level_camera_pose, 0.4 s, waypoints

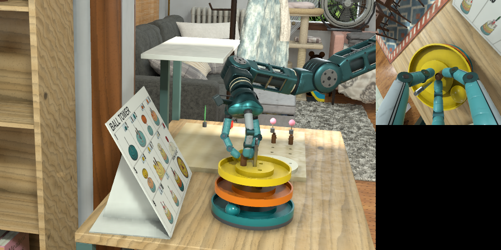R 154 424 1291, 3 90 -44, -17 43 88, 19, tips 0 -18 152, 16 9 152, -15 9 152. Base. Camera 585, 1 27 96, 100 -3 0
R538606573503590456483543588019t500500500i500500500m500500500 B500500500

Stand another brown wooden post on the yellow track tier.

R538600573503590456483543588026t500497500i502502500m498502500
